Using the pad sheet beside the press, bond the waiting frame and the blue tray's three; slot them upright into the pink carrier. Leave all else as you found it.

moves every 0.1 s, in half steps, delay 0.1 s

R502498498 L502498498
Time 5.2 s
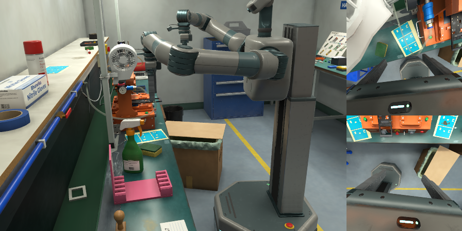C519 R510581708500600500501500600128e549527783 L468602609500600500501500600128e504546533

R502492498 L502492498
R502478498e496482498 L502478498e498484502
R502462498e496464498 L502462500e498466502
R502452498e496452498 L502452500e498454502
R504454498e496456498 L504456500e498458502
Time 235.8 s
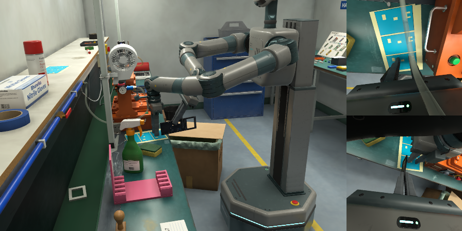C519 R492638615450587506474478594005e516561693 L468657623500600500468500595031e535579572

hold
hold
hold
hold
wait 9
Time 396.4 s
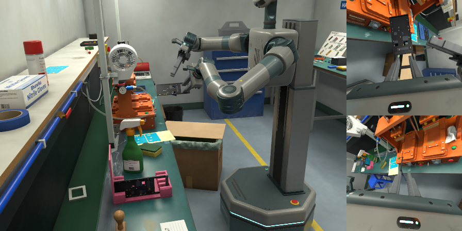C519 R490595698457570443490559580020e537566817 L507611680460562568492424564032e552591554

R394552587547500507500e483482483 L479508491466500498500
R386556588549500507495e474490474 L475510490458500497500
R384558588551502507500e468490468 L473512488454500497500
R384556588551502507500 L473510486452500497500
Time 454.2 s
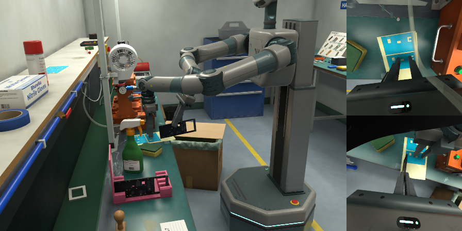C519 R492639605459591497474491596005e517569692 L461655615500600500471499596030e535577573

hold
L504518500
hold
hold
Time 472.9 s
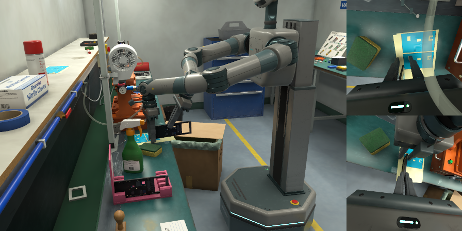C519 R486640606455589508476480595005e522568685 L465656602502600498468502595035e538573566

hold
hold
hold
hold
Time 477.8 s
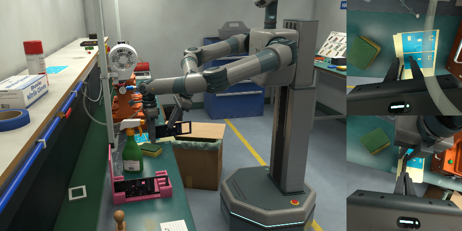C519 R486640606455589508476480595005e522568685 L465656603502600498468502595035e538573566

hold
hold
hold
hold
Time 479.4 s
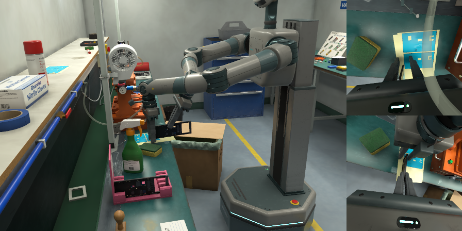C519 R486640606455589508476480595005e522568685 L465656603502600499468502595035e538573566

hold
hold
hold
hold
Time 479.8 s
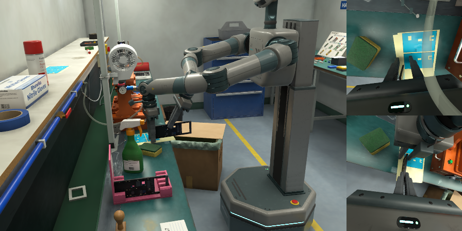C519 R486640606455589508476480595005e522568685 L465656603502600498468502595035e538573566

hold
hold
hold
hold
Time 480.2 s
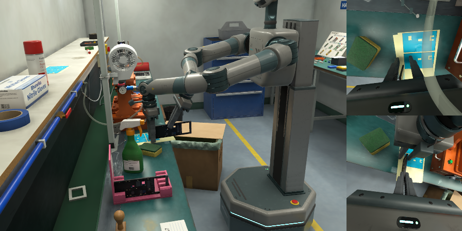C519 R486640606455589508476480595005e522568685 L465656603502600499468502595035e538573566

hold
hold
hold
hold
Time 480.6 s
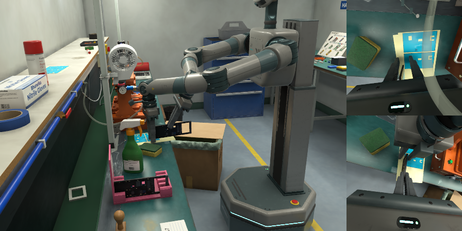C519 R486640606455589508476480595005e522568685 L465656603502600499468502595035e538573566

hold
hold
hold
hold
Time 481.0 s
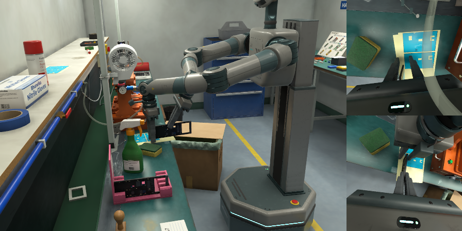C519 R486640606455589508476480595005e522568685 L465656603502600498468502595035e538573566

hold
hold
hold
hold
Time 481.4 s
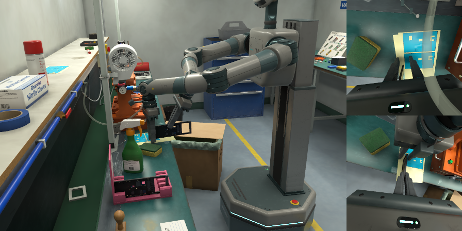C519 R486640606455589508476480595005e522568685 L465656603502600498468502595035e538573566

hold
hold
hold
hold
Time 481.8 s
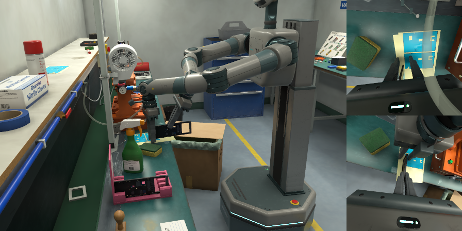C519 R486640606455589508476480595005e522568685 L465656603502600498468502595035e538573566

hold
hold
hold
hold
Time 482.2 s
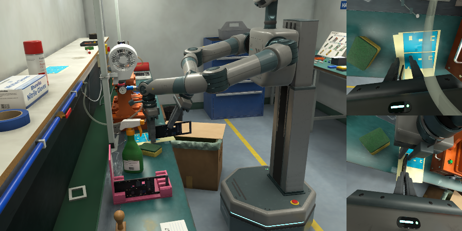C519 R486640606455589508476480595005e522568685 L465656603502600498468502595035e538573566

hold
hold
hold
hold
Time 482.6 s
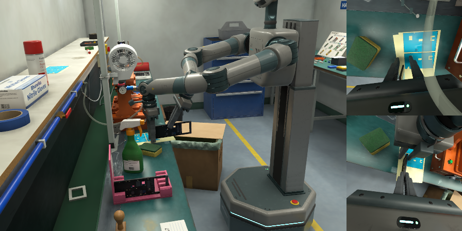C519 R486640606455589508476480595005e522568685 L465656603502600498468502595035e538573566

hold
hold
hold
hold
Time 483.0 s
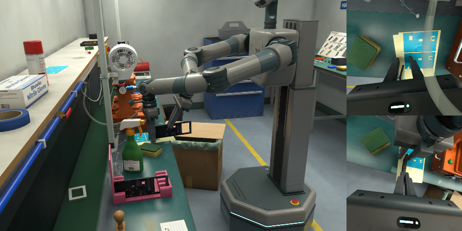C519 R486640606455589508476480595005e522568685 L465656603502600498468502595035e538573566

hold
hold
hold
hold
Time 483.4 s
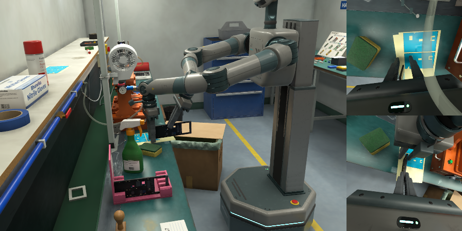C519 R486640606455589508476480595005e522568685 L465656603502600499468502595035e538573566

hold
hold
hold
hold
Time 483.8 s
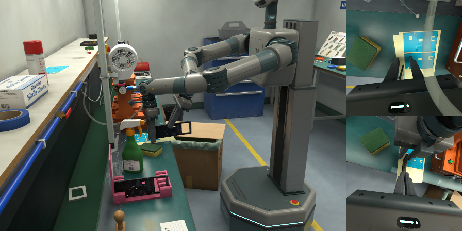C519 R486640606455589508476480595005e522568685 L465656603502600499468502595035e538573566

hold
hold
hold
hold
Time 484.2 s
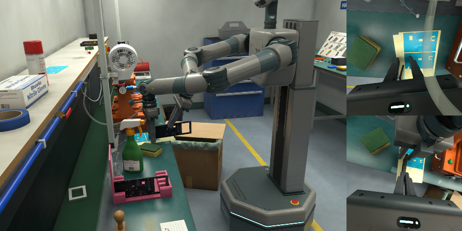C519 R486640606455589508476480595005e522568685 L465656603502600499468502595035e538573566

hold
hold
hold
hold
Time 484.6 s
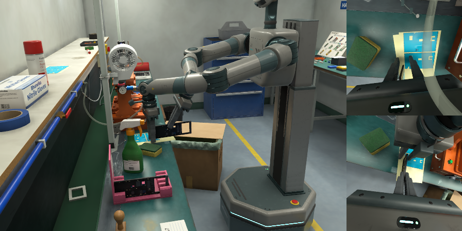C519 R486640606455589508476480595005e522568685 L465656603502600498468502595035e538573566

hold
hold
hold
hold
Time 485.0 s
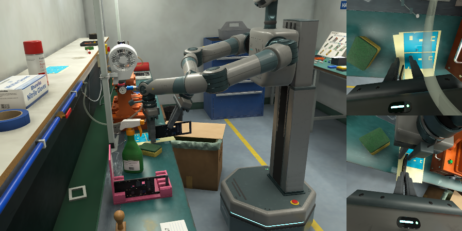C519 R486640606455589508476480595005e522568685 L465656603502600499468502595035e538573566

hold
hold
hold
hold
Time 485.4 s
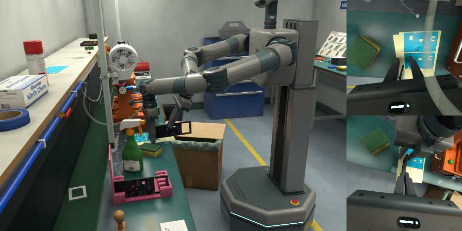C519 R486640606455589508476480595005e522568685 L465656603502600499468502595035e538573566

hold
hold
hold
hold
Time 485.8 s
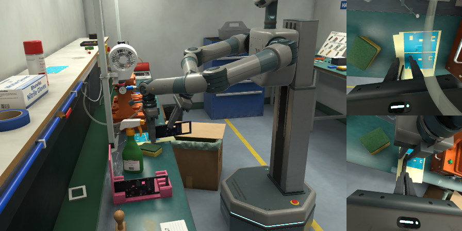C519 R486640606455589508476480595005e522568685 L465656603502600499468502595035e538573566

hold
hold
hold
hold
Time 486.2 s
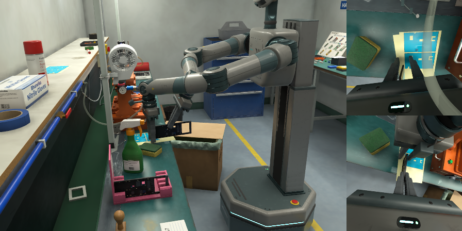C519 R486640606455589508476480595005e522568685 L465656603502600499468502595035e538573566

hold
hold
hold
hold
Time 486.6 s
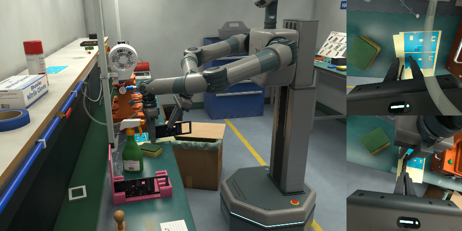C519 R486640606455589508476480595005e522568685 L465656603502600499468502595035e538573566

hold
hold
hold
hold
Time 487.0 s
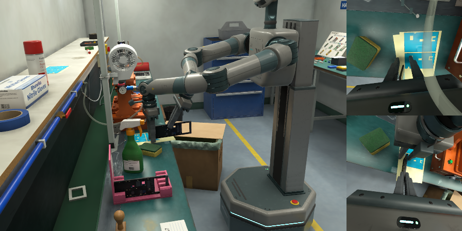C519 R486640606455589508476480595005e522568685 L465656603502600499468502595035e538573566

hold
hold
hold
hold
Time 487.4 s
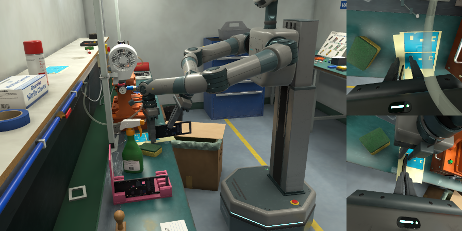C519 R486640606455589508476480595005e522568685 L465656603502600499468502595035e538573566

hold
hold
hold
hold
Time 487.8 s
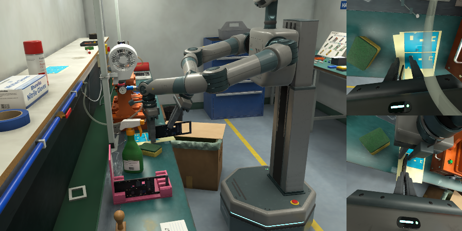C519 R486640606455589508476480595005e522568685 L465656603502600499468502595035e538573566

hold
hold
hold
hold
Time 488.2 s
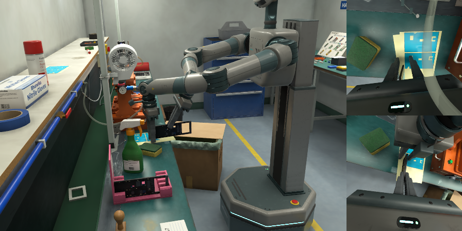C519 R486640606455589508476480595005e522568685 L465656603502600499468502595035e538573566

hold
hold
hold
hold
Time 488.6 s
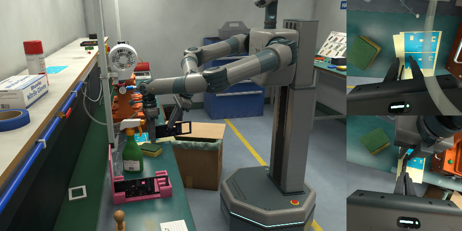C519 R486640606455589508476480595005e522568685 L465656603502600499468502595035e538573566

hold
hold
hold
hold
hold
